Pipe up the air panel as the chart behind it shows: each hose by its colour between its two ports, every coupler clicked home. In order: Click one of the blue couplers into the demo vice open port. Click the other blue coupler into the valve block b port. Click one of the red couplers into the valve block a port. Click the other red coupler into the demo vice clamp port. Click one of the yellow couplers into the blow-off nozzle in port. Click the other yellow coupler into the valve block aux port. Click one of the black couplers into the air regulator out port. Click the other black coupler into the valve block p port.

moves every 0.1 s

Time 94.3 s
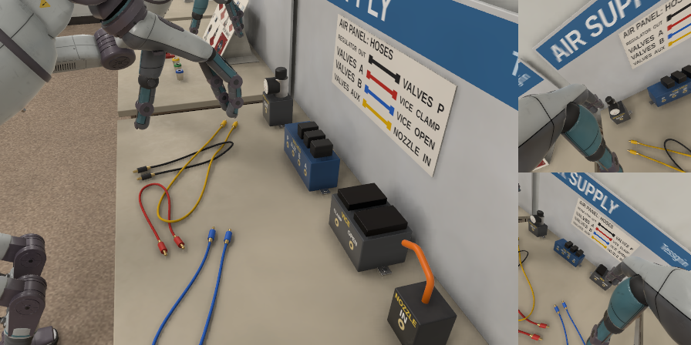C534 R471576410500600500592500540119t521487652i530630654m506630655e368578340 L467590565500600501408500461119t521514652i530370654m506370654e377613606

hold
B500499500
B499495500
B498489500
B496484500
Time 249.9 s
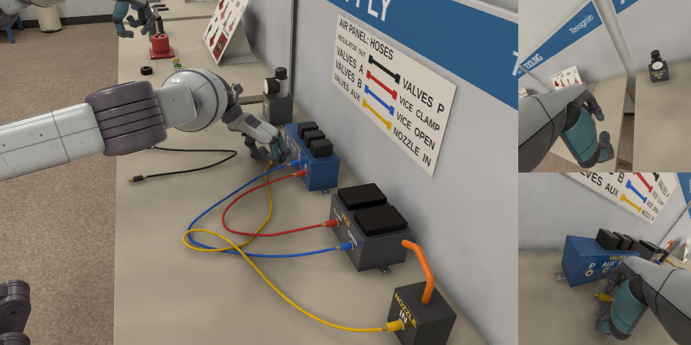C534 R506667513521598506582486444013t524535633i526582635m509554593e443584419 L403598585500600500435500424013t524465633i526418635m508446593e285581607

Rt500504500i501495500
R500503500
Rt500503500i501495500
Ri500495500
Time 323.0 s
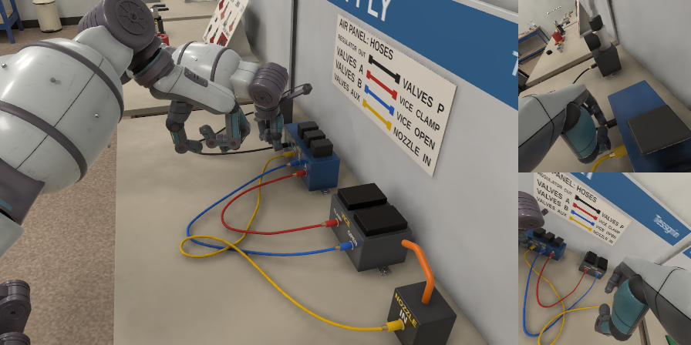C534 R479597412500600500600500509014t524534633i526582635m508554593e412583309 L510659521518598489534483408000t524453633i528432636m509446587e399596529

L500501499t501507500i499492499m500500504
L499500499t500512500i498487499m500500505
L498498500t500511501i498488500
L497495501
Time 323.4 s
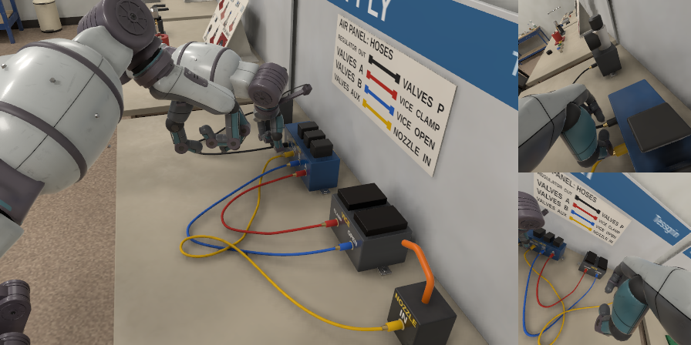C534 R479597411500600500600500509014t524534633i526582635m508554593e411583309 L509659521518598489534483407010t524463633i526420635m509446592e399596530

L494490501
L490486500
L480484497e490486522
L470484493e486483529
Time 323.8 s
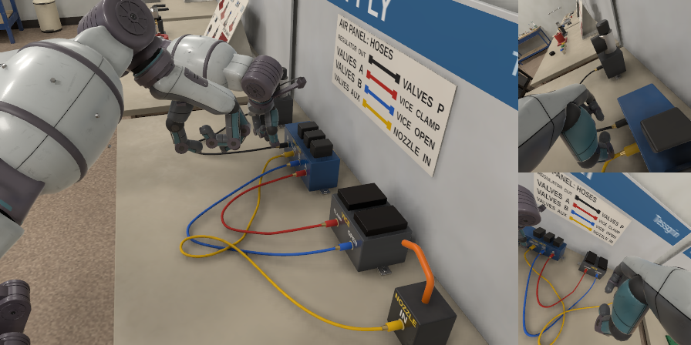C534 R479597411500600500600500509014t524534633i526582635m508554593e411583309 L504654520518598489534483408014t524466634i526418635m509446593e396592536

L461482491500502501500e481484535
L456479489499506501500e479483537
Re500498501 L456472489499509501500e476472534
L458467489499512501500e474459527
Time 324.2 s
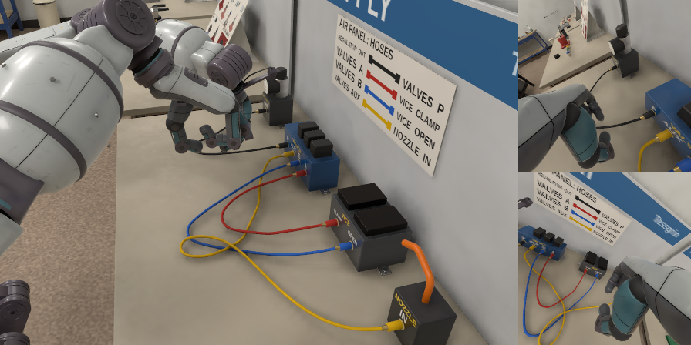C534 R479597412500600500600500509014t524534633i526582635m508554593e411582309 L489646516518598488529483406014t524466634i526418635m509446593e386583552

L460464488500514501500e473452520
L461462488500514502500e473459518
L463464489499513502500e475471518
L467468491499512502500e477477516
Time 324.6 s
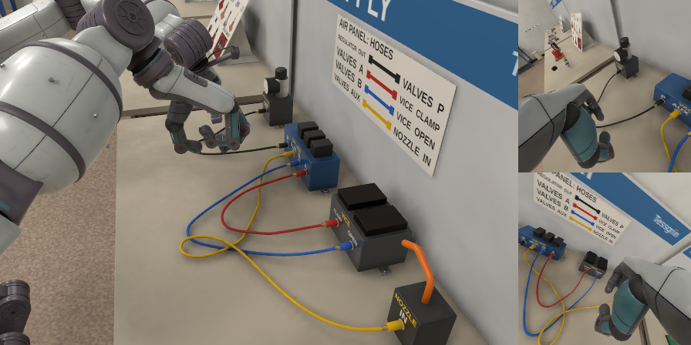C534 R479597411500600500600500509014t524534633i526582635m508554593e411582309 L469629510515598485507484402014t524466634i526418635m509446593e374566560

L475476494499509501500e483485512
L484485496500506501500
L493493498
L499498498
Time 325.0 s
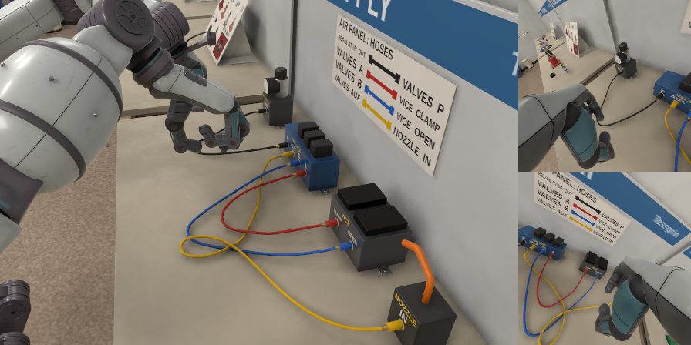C534 R479597412500600500600500509014t524534633i526582635m508554593e411582309 L461622508513598484498484401014t524466634i526418635m509446593e369561564

hold
hold
hold
L500500500
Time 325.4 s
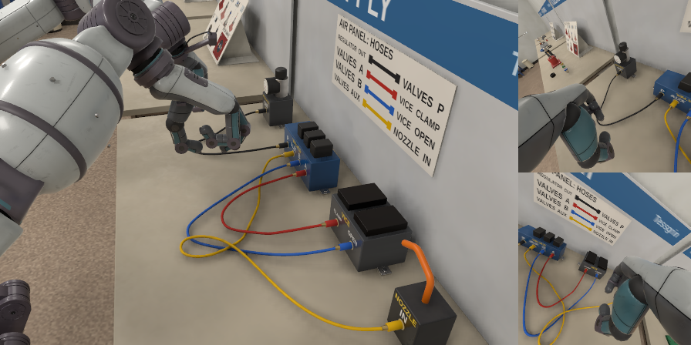C534 R479597411500600500600500509014t524534633i526582635m508554593e411582309 L461622507512598483498483401014t524466634i526418635m509446593e369561564

hold
hold
hold
hold
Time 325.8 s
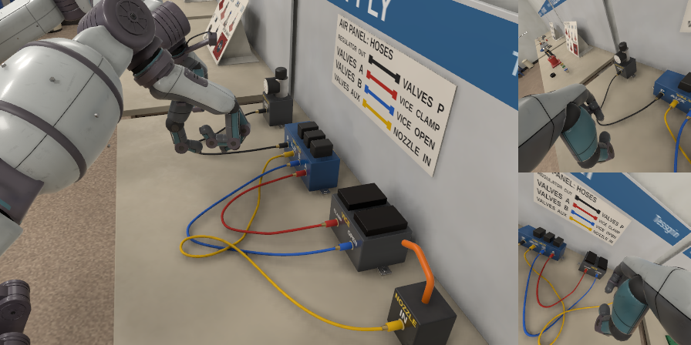C534 R479597412500600500600500509014t524534633i526582635m508554593e411582309 L461622507512598483498483401014t524466634i526418635m509446593e369561564

hold
hold
hold
hold
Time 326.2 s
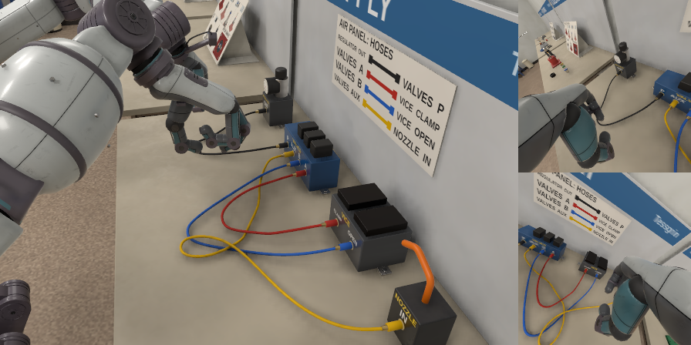C534 R479597412500600500600500509014t524534633i526582635m508554593e411582309 L461622507512598483498483401014t524466634i526418635m509446593e369561564

done
